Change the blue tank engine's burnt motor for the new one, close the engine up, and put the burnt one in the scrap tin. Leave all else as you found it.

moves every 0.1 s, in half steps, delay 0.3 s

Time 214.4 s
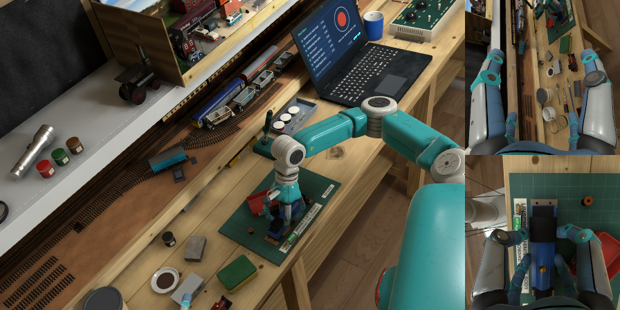C543 R484759454481596477488521597048t500470623i531500623m500531623r470500623e557720497 L439686337492552585593534488126t500573623i573500623m500427623r427500623e468712251

R500468500r512500496
R500464498
R502464500
R502468500
R502476498
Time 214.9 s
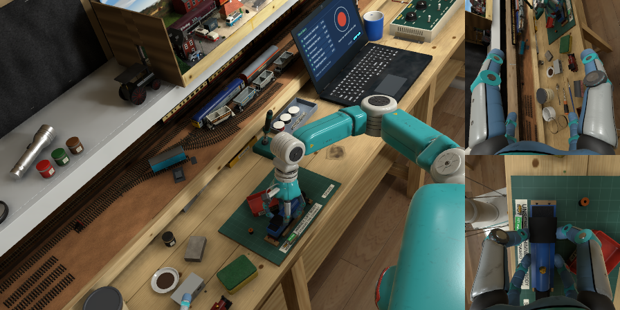C543 R484755454481596477488521597047t500470622i531500623m500531623r471500623e557718497 L439686337492552585593534488126t500573623i573500623m500427623r427500623e468712251

hold
hold
hold
R512492523500510500500
R521486549502522498500
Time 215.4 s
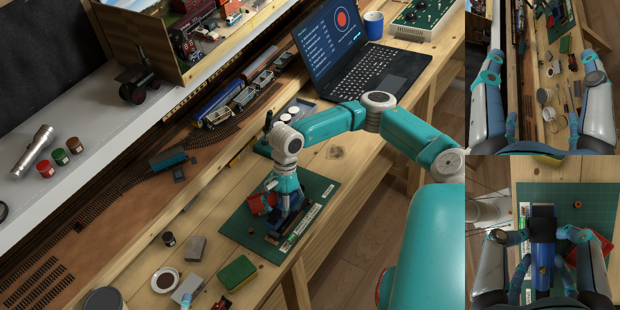C543 R484749454481596477488521597047t500470622i531500623m500531623r471500623e556715498 L439686337492552585593534488126t500573623i573500623m500427623r427500623e468712251

R533488575502538498500
R540494591502552498500
R545504598500560498500
R543514594500562500500
R536534576500556502500
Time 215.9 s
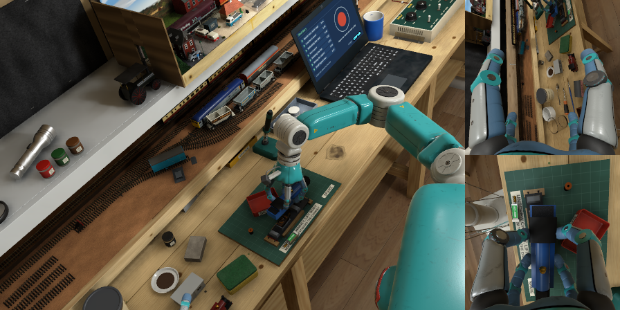C543 R489748466478596482509520598047t500470622i531500623m500531623r471500623e568712502 L439686337492552585593534488126t500573623i573500623m500427623r427500623e468712251

R526550554500544502500
R515552529500528502500
R506544511500516502500
R502536502
R502528498
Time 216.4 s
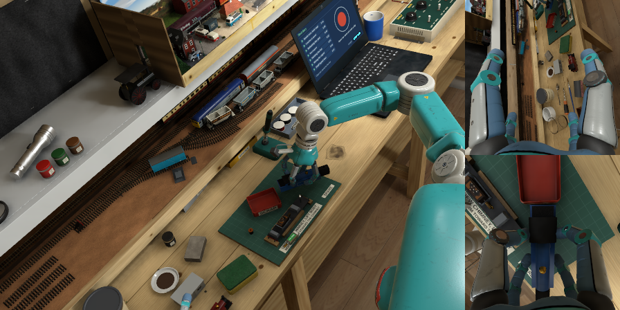C543 R498756486471596494553521582047t500470622i531500623m500531623r471500623e584711504 L439686337492552585593534488126t500573623i573500623m500427623r427500623e468712251

R502514498
hold
hold
hold
Rt500504499i494500499m500494499r506500499
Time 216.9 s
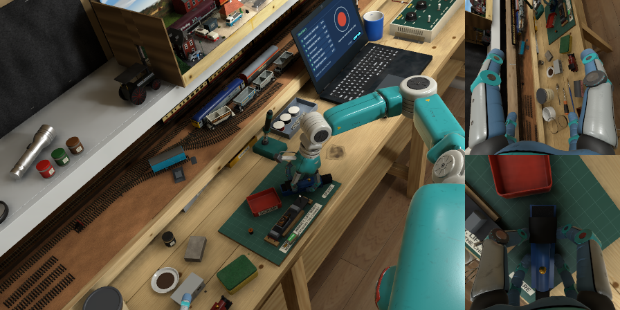C543 R498764487470595496557521579047t500470622i531500622m500531623r471500623e585713503 L439686337492552585593534488126t500573623i573500623m500427623r427500623e468712251

Rt500500501i500500501m500499500r501500500
Rt500498500i501500500m500501500r499500500
Rt500497500i502500500m500503500r497500500
Ri502500500
R500496500i502500500
R500480500r499500500
R500464500
R502456498t500499500i500500499r499500500
R499454496502496498500i500500499r498500500
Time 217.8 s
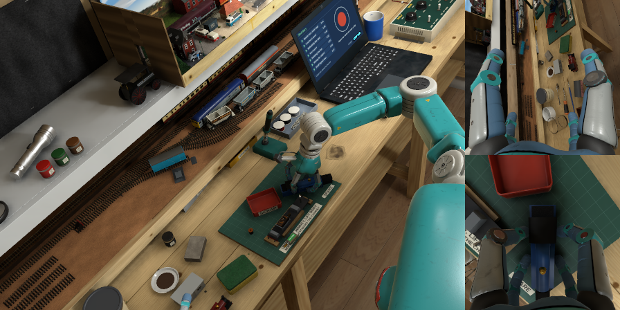C543 R498763487471595496557521579054t500467623i534500623m500534623r467500623e585713504 L439686337492552585593534488126t500573623i573500623m500427623r427500623e468712251

R490454478505486493500t500498500i501500500m500501500
R480456454510472490500i501500501
R470466431513458484500
R463480416514448480500
R460490411512442478500
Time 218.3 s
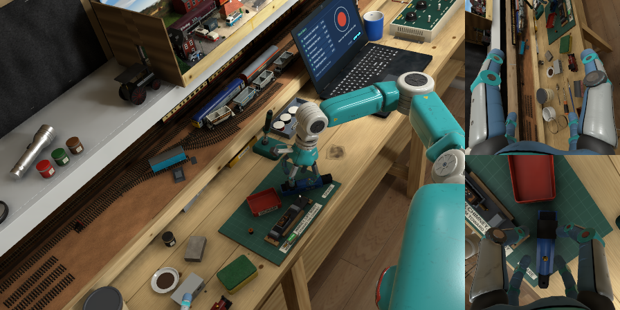C543 R496752482475597496549516586056t500465623i535500623m500535623r465500623e578710503 L439686337492552585593534488126t500573623i573500623m500427623r427500623e468712251

R461496413512442480500
R468502421507452483500
R474506434505464487500
R482512454502476490500
R490514470501484494500
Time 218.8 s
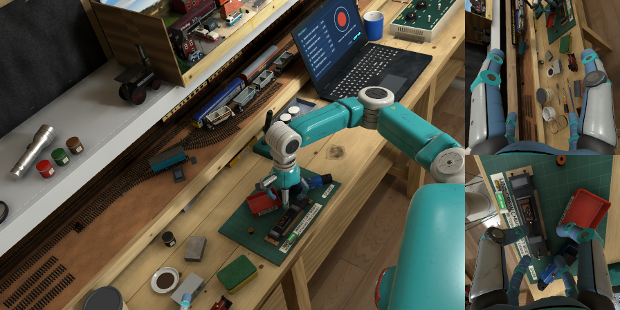C543 R486750460495600499503501600057t500465623i535500623m500535623r465500623e550712495 L439686337492552585593534488126t500573623i573500623m500427623r427500623e468712251

R495508485
hold
hold
R502498500
hold
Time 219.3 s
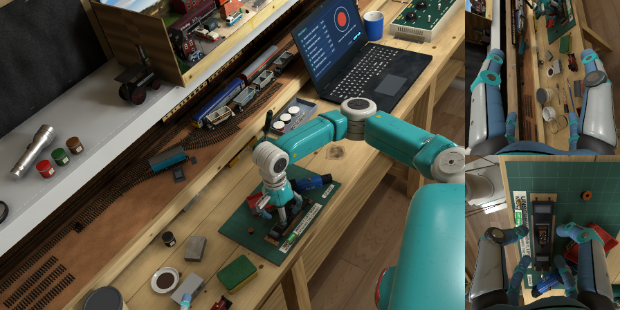C543 R483753453500600500490500600057t500465623i535500623m500535623r465500623e542713491 L439686337492552585593534488126t500573623i573500623m500427623r427500623e468712251

hold
R502512500t500508500i491500500m500492500r508500500
R502524500500502500500t500503500i498500500m500498500r502500500
R502528498t500505499i492500498m500493498r508500498
R502522498t500504500i494500500m500495500r505500500
R502512498i495500500m500496500
Rt500503501i497500501m500497501r503500501
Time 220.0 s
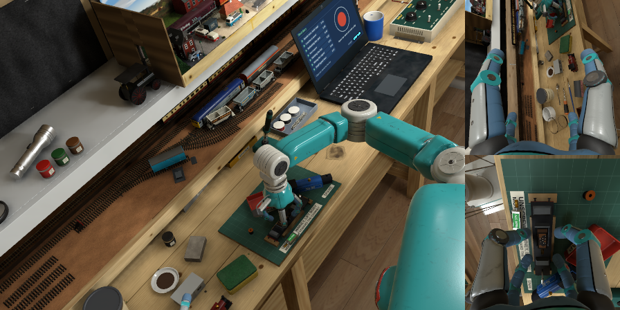C543 R483757453500600500491500600048t500469623i531500623m500531623r469500623e543715491 L439686337492552585593534488126t500573623i573500623m500427623r427500623e468712251

R500498500t500504500i497500500m500496500r504500500
Rt500503499i495500499m500496499r504500499
Rt500504500i496500500m500497500r504500500
Rt500504500i495500500m500496500r504500500
Rm500497501r504500501
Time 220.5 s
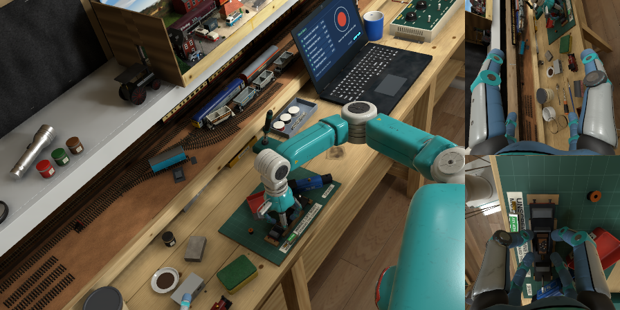C543 R483759453500600500491500600036t500475623i524500623m500525623r476500623e543716491 L439686337492552585593534488126t500573623i573500623m500427623r427500623e468712251

Rt500504500i495500500m500496500r504500500
Rt500504500i495500500m500496500r505500500
Rt500504500i495500500m500495500r505500500
Rt500504500i495500500m500496500r505500500
Rt500505500i495500500m500496500r505500500
Ri500500499m500495500r500500499
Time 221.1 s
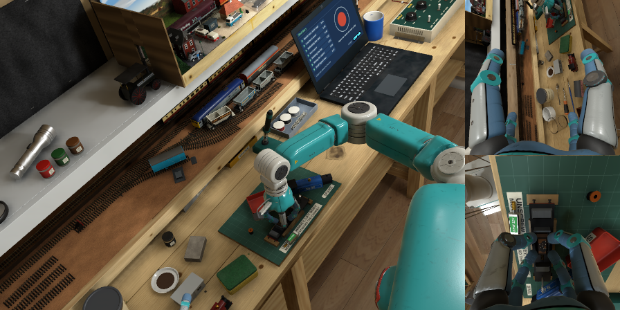C543 R483759453500600500491500600025t500481623i518500623m500520623r482500623e543716491 L439686337492552585593534488126t500573623i573500623m500427623r427500623e468712251

Rt500505500i500500499m500495500
Rt500505500m500499500r499500499
Rt500504500m500500499
Rt500504498i494500498m500493497r505500499
Rt500507496i488500495m500487494r511500496
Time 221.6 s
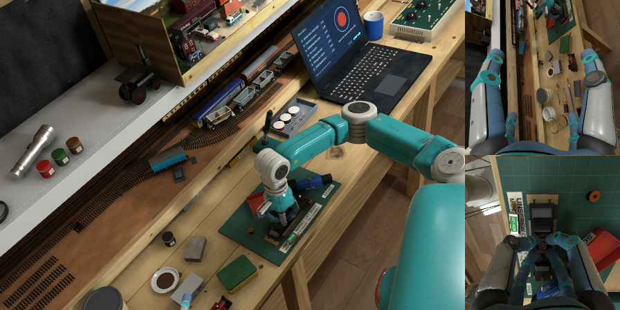C543 R483759453500600500491500600017t500486624i517500623m500516624r483500623e543716491 L439686337492552585593534488126t500573623i573500623m500427623r427500623e468712251

R502498500t500509494i485500493m500484492r514500494
R502490500
R502480500
R502474500
R502476498
R500484498
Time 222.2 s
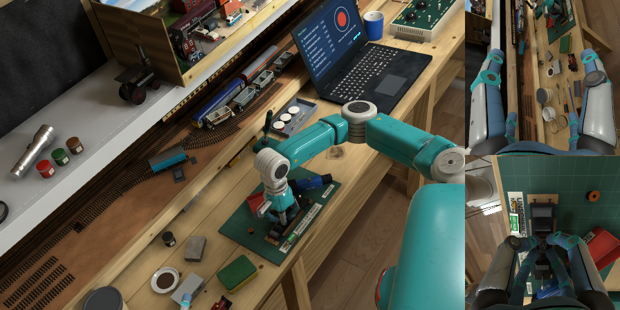C543 R483756453500600500491500600017t500486623i517500623m500516624r484500623e543715491 L439686337492552585593534488126t500573623i573500623m500427623r427500623e468712251

hold
hold
hold
R488500520500510500500
R474500542500520500500
R465502554500528500500
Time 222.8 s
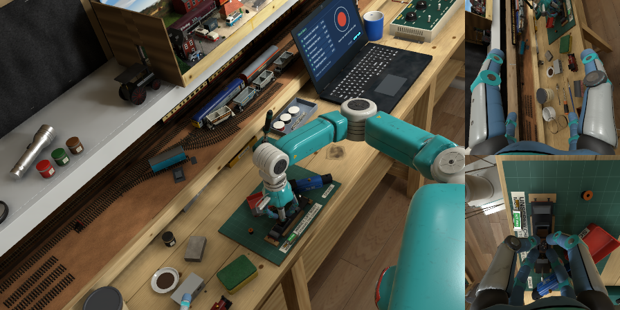C543 R483754453500600500491500600017t500486623i517500623m500516624r484500623e543714491 L439686337492552585593534488126t500573623i573500623m500427623r427500623e468712251

R463502556500532500500
R463502558500534500500
R463500556502534500500
R468500549502526500500
R477500536502516502500
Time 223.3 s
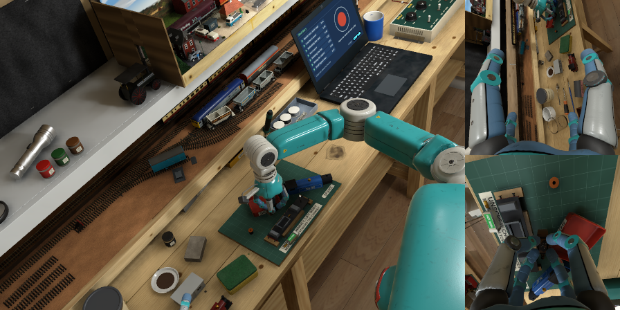C543 R475755465500600499514501599017t500486623i517500623m500516624r484500623e541713490 L439686337492552585593534488126t500573623i573500623m500427623r427500623e468712251

R488500520500508502500
hold
hold
R502496498502500500500
hold
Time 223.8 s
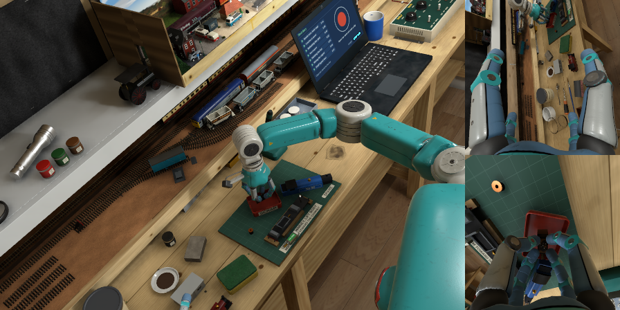C543 R468756475500600499531501595017t500486623i517500623m500516624r484500623e539713488 L439686337492552585593534488126t500573623i573500623m500427623r427500623e468712251

R502498500
R502510500
R502522498
R500526498
R500522498
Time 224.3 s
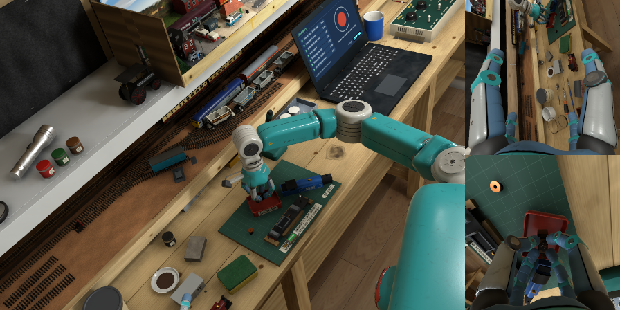C543 R468756475500600500531500595017t500486623i517500623m500516624r484500623e539713488 L439686337492552585593534488126t500573623i573500623m500427623r427500623e468712251

hold
R502502498
hold
hold
hold
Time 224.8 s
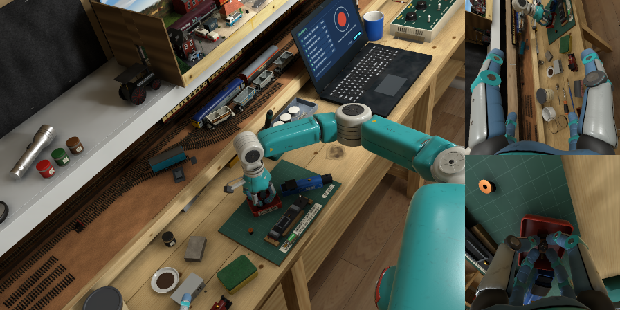C543 R468762475500600500531500595017t500486623i517500623m500516624r484500623e539715488 L439686337492552585593534488126t500573623i573500623m500427623r427500623e468712251

Rt500505496i490500495m500489494r509500495
Rt500498499i498500498m500498498r501500498
Rt500493500i504500500m500505499r495500500
R502496500t500492501i506500500m500506500r494500501
R502492500t500493501m500506500r494500501
R502480498500498500500t500497500i503500500m500503500r497500500
R506468491m500501500r499500500
R518466469500492500500
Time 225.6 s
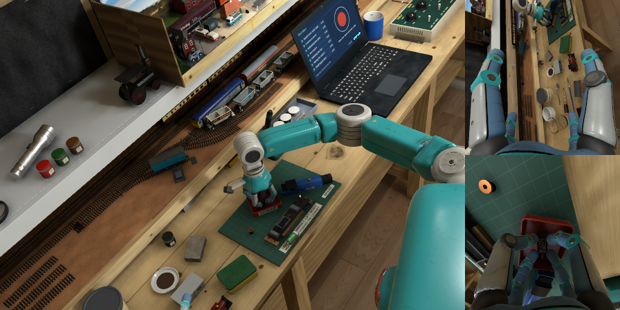C543 R468761475500600500531500595029t500479623i521500623m500521623r479500623e539715488 L439686337492552585593534488126t500573623i573500623m500427623r427500623e468712251

R533472445500484500500
R542480429500478500500
R546490419498472500500
R548496418498470500500
R546498419500472500500
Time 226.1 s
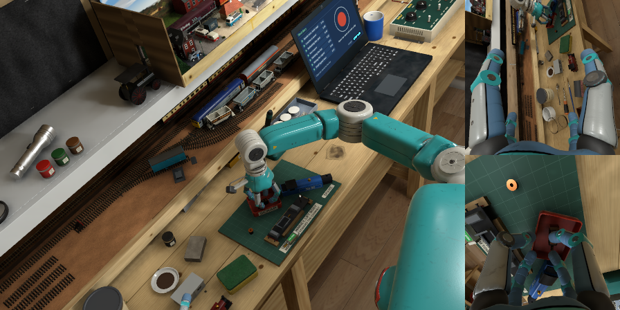C543 R473755467500600500522500597031t500478623i521500623m500522623r478500623e541713490 L439686337492552585593534488126t500573623i573500623m500427623r427500623e468712251

R542500429500476500500
R536502440498482500500
R527506454498488500500
R516508468500492500500
R509506485
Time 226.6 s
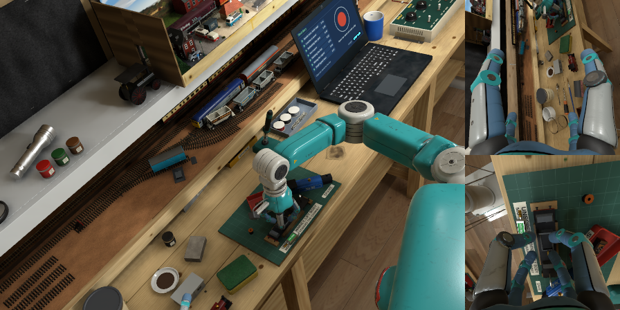C543 R485755445500600500496500600031t500478623i521500623m500522623r478500623e540715489 L439686337492552585593534488126t500573623i573500623m500427623r427500623e468712251

hold
R502498500
hold
R500498498i499500500m500499500r501500500
R502512498t500504499i494500498m500494498r507500498
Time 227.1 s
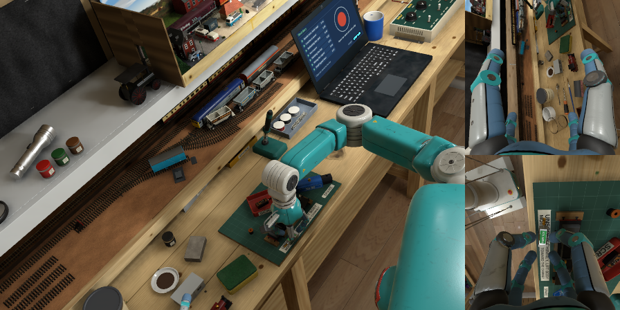C543 R487757441500600500493500600031t500478623i521500623m500522623r478500623e539716488 L439686337492552585593534488126t500573623i573500623m500427623r427500623e468712251

R502526500t500499500i499500500m500499500r501500500
R502530500t500503499i495500498m500495498r505500498
R502524498t500499501i502500501m500502501r498500501
R502512498
hold
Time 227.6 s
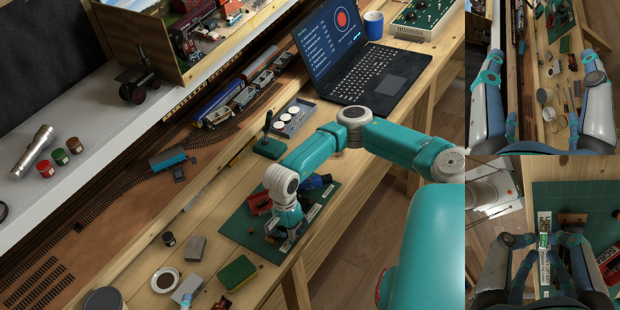C543 R487762441500600500493500600027t500479623i519500622m500519622r481500623e540719488 L439686337492552585593534488126t500573623i573500623m500427623r427500623e468712251

hold
Rr499500500
Rt500505500i496500500m500496500r505500500
Rt500506500i495500500m500495500
Rt500506500m500495500r505500500
Rt500506500i495500500m500495500r506500500
Rt500506500i499500500m500495500r506500500
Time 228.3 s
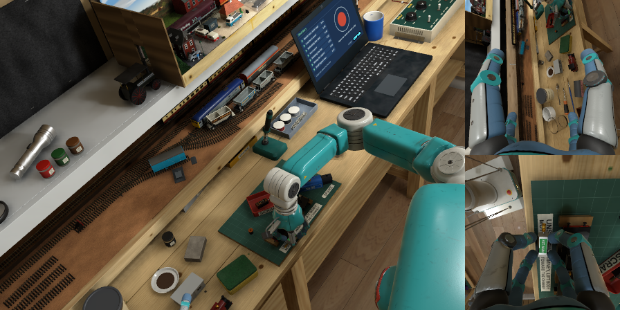C543 R487764441500600500493500600023t500482624i518500623m500519623r482500623e540720488 L439686337492552585593534488126t500573623i573500623m500427623r427500623e468712251

Rt500500499m500499499r504500499
Rt500504498i493500497m500494497r507500497
Rt500507496i488500494m500489494r512500493
R500498500500502500500t500510495i484500492m500485492r515500491
R500484500500512500500t500509495
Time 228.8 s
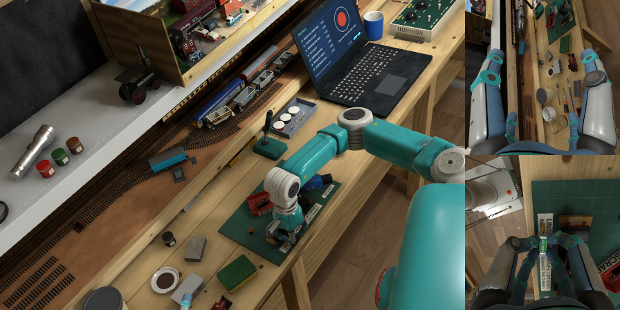C543 R487764441500600500493500600017t500486623i517500624m500517624r484500625e540719488 L439686337492552585593534488126t500573623i573500623m500427623r427500623e468712251

R502468500500528500500
R502464500500554500500
R502468502500576500500e497468504
R499474504500586500500
R499478506500590500500
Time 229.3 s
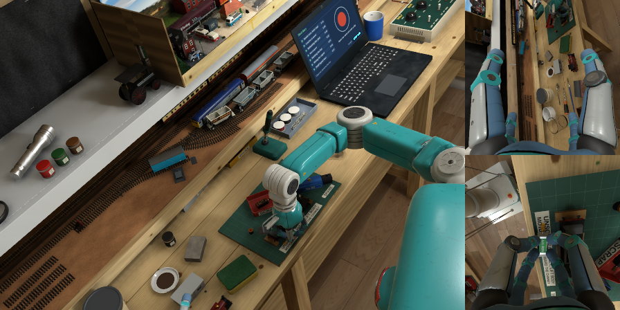C543 R487759441500600500515500599017t500487623i517500624m500517624r484500624e540718488 L439686337492552585593534488126t500573623i573500623m500427623r427500623e468712251

R499482506500590500500
R499482508500590500500
R498484510500590500500
R496488511500590500500
R495490513500588500500
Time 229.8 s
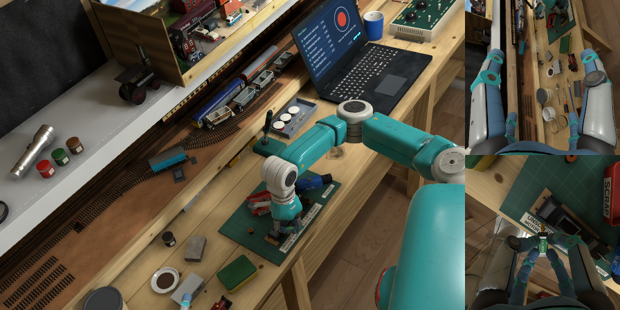C543 R487754443500600500583500556017t500487623i517500624m500517624r484500624e540713489 L439686337492552585593534488126t500573623i573500623m500427623r427500623e468712251

R497490514500588500500
R497494514500590500500
R495496515500590500500e505486505
R495498515500590500500e509478508
R495496515500590500500e505480505
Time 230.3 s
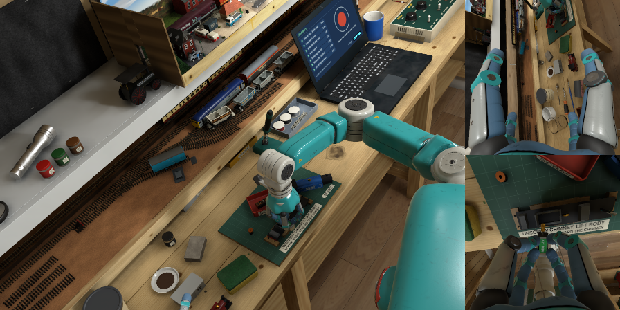C543 R485752446500600500597500477017t500487623i517500624m500517624r484500624e541713490 L439686337492552585593534488126t500573623i573500623m500427623r427500623e468712251

R495498517500590500500e504494503
R494500519500588500500
R494504519500586500500
R495508517500578500500
R498506510500550500500
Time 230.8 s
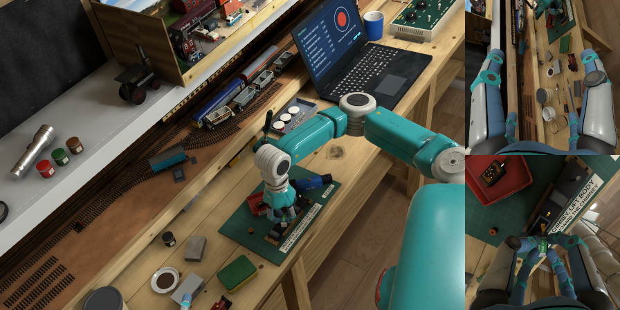C543 R484752451500600500548500412017t500487623i517500624m500517624r484500624e542709491 L439686337492552585593534488126t500573623i573500623m500427623r427500623e468712251

hold
hold
hold
R502498498500502500500
R502500498500504500500
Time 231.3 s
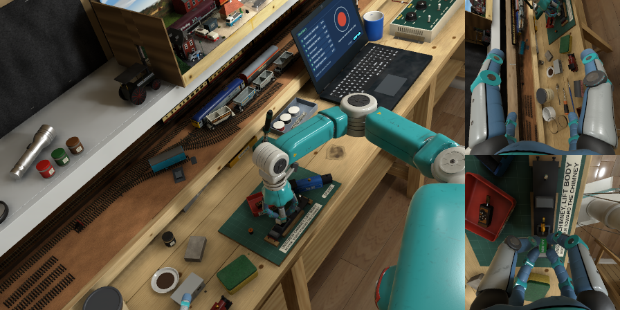C543 R483754453500600500512500401017t500487623i517500624m500517624r484500624e543710491 L439686337492552585593534488126t500573623i573500623m500427623r427500623e468712251

R502508500
R502516500
R502520498
R502516498
R502508498
hold
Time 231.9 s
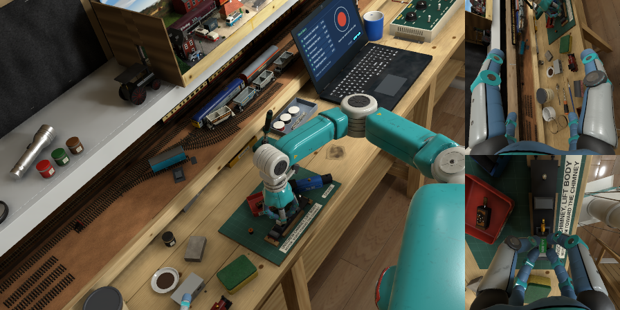C543 R483757454500600500510500401017t500487623i517500624m500517624r484500624e543712491 L439686337492552585593534488126t500573623i573500623m500427623r427500623e468712251

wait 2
Rt500506497i488500494m500488494r512500494
Rt500494500i501500498m500501498r499500498
Rt500480500i515500499m500516499r483500499
Rt500476501i521500500m500521500r478500500
Rt500480500m500521500r479500500
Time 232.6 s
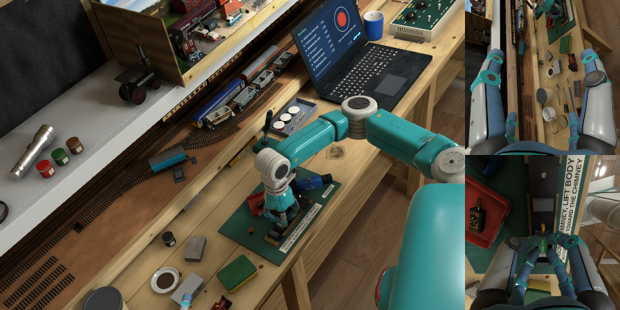C543 R483759453500600500510500401017t500487623i517500624m500517624r484500624e543713491 L439686337492552585593534488126t500573623i573500623m500427623r427500623e468712251

R502494500t500491500i512500500m500512500r488500500
R502478500500498500500m500505500
R503464505500490502500
R510462520499464504500
R519466538500436508500
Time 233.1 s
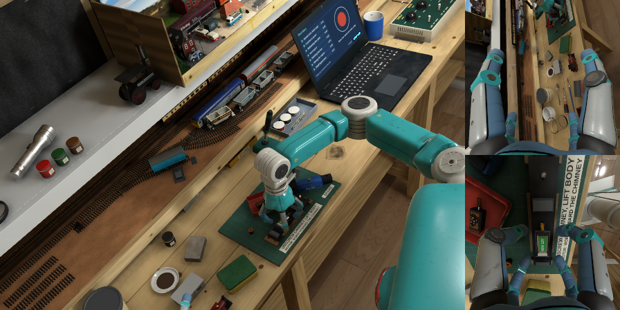C543 R483758454500600500511500401062t500462623i537500623m500537623r463500623e543712492 L439686337492552585593534488126t500573623i573500623m500427623r427500623e468712251

R522476545502422511500
R522488543504416511500
R521494541504414511500
R521494541506414511500
R519496540508416512500
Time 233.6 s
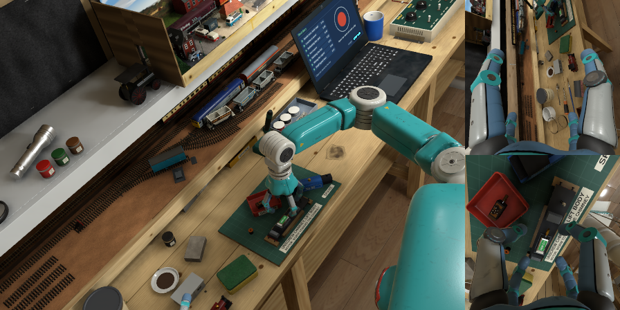C543 R487750462493600499562504422063t500462623i538500623m500538623r462500623e553708497 L439686337492552585593534488126t500573623i573500623m500427623r427500623e468712251

R517496538510416514500
R520498536512414512500
R520498536514414513500
R519500538516416513500
R521502541516418513500
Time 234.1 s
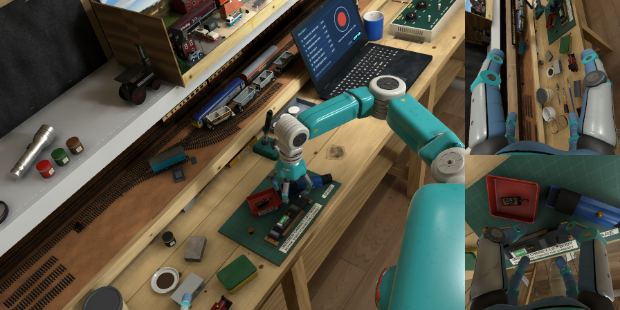C543 R492750473483599498598517490063t500462623i538500623m500538623r462500623e567706502 L439686337492552585593534488126t500573623i573500623m500427623r427500623e468712251

R522506545518418514500
R522510545520420514500
R520516536516434511500
R514520525513452509500
R508514514507474503500
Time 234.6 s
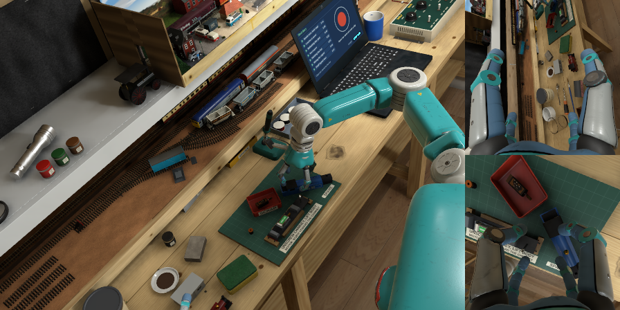C543 R496751483474597497579523557063t500462623i538500623m500538623r462500623e581704504 L439686337492552585593534488126t500573623i573500623m500427623r427500623e468712251

hold
hold
hold
R501502496
R501510496
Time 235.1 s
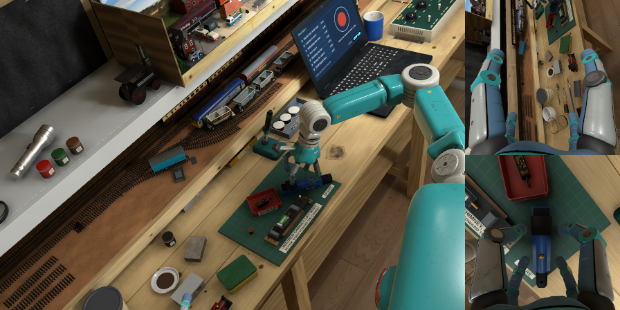C543 R499754488471596496558521579063t500462623i538500623m500538623r462500623e585704504 L439686337492552585593534488126t500573623i573500623m500427623r427500623e468712251

R501522496
R500530498500498502500
R500532498
R502530500500500500500
R502516500
hold
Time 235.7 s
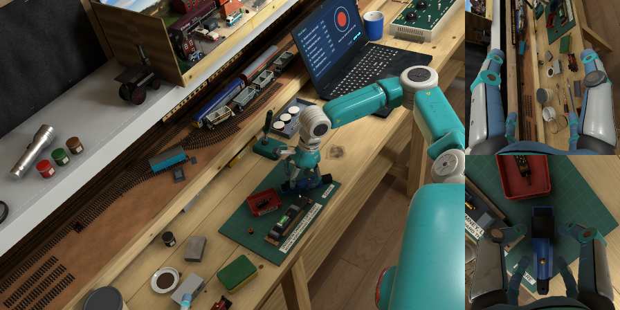C543 R498760487471595496557521580063t500462623i538500623m500538623r462500623e585707504 L439686337492552585593534488126t500573623i573500623m500427623r427500623e468712251

R500498498
hold
Rt500505500i496500500m500496500r504500500
Rt500513500i488500500m500488500r512500500
R502498500m500488500r512500500
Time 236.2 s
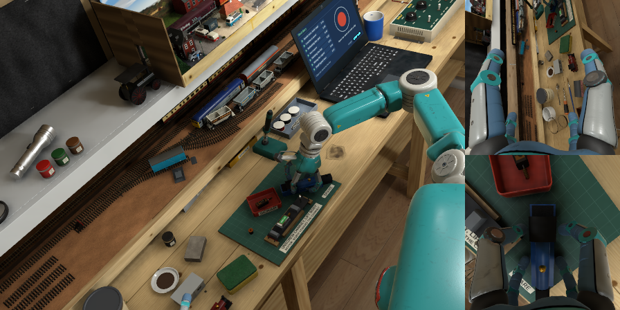C543 R498764487471596496557521579063t500462623i538500623m500538623r462500623e584708504 L439686337492552585593534488126t500573623i573500623m500427623r427500623e468712251

Rt500511500i488500500m500488500r512500500
Rt500503499i497500499m500497499r502500499
Rt500506497i491500497m500492497r507500497
Rt500510495i486500494m500487494r512500494
Rm500486495r513500495
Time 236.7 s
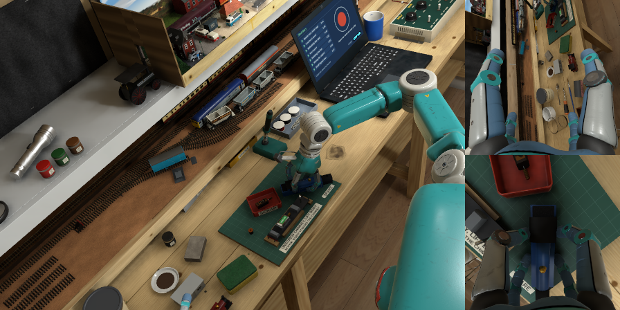C543 R498764488471596496557521579048t500470625i532500624m500532624r469500624e584708504 L439686337492552585593534488126t500573623i573500623m500427623r427500623e468712251

R500494498
R500478498500498500500i487500496m500488496
R501458496500494500500
R494440487500482498500
R488430469500470498500
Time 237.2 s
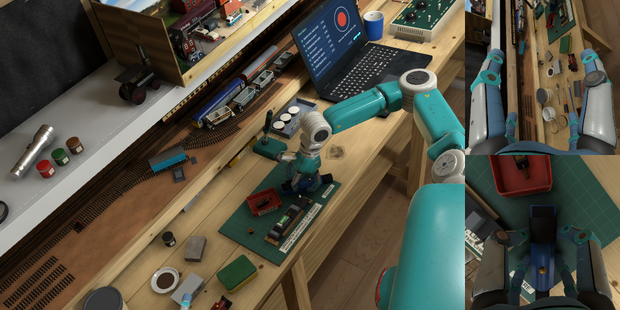C543 R498762487471596496557521580046t500471623i531500623m500531623r470500623e584708504 L439686337492552585593534488126t500573623i573500623m500427623r427500623e468712251

R476440445500456498500
R467458425500446498500e436502494
R461478413500442500500
R461492413500446502500
R466498420500454502500
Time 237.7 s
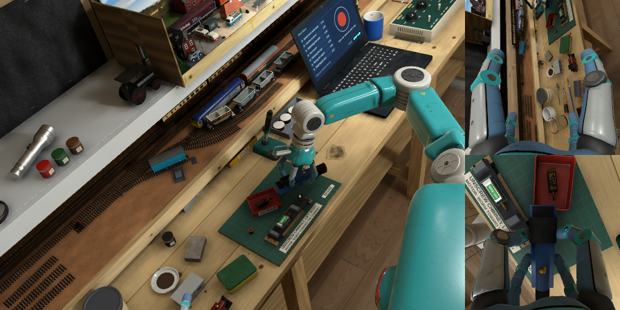C543 R493748476475596487529520594046t500471623i531500623m500531623r470500623e575705503 L439686337492552585593534488126t500573623i573500623m500427623r427500623e468712251

R472500432498464502500
R479504447498476502500
R486506465500486502500
R495504483500494502500
R499500494
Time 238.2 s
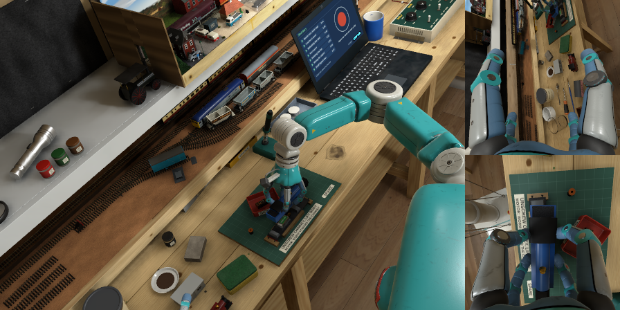C543 R485748456481596478491521597046t500471623i531500623m500531623r470500623e558710499 L439686337492552585593534488126t500573623i573500623m500427623r427500623e468712251

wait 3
R502498498
R503500496500498500500
R503504496
R502508498
R502510498
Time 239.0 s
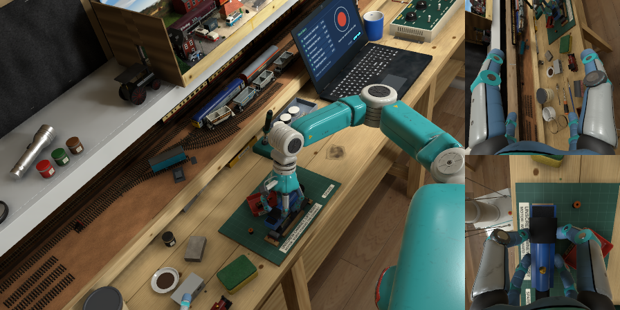C543 R484749454481595477488521597046t500471623i531500623m500531623r470500623e557711498 L439686337492552585593534488126t500573623i573500623m500427623r427500623e468712251

R502510498
R500508498
R500508500
R502508500m501487496
R502508498
